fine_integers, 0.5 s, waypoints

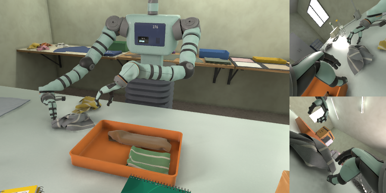R 586 -335 36, 49 45 -74, 54 50 67, 44, tips 13 11 104, 18 67 105, 3 67 105. L 528 -105 112, 4 -22 -97, -76 63 -17, 34, tips 12 -16 104, 18 -63 105, 3 -63 105. Base. Camera 1253 263 470, -90 -22 -37, -25 97 3
58605,-33476,3603,10777,24618,9468,4353,1253,1110,10425,1794,6726,10543,314,6719,10503,52759,-10525,11182,12890,-27836,3378,3414,1237,-1610,10410,1784,-6285,10530,342,-6285,10544,0,0,0

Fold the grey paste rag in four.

59498,-33675,3280,10833,24501,9440,4383,1317,1083,10421,1791,6745,10544,318,6724,10499,52748,-10533,11182,12890,-27835,3379,3410,1248,-1588,10411,1782,-6289,10528,344,-6289,10540,0,0,1
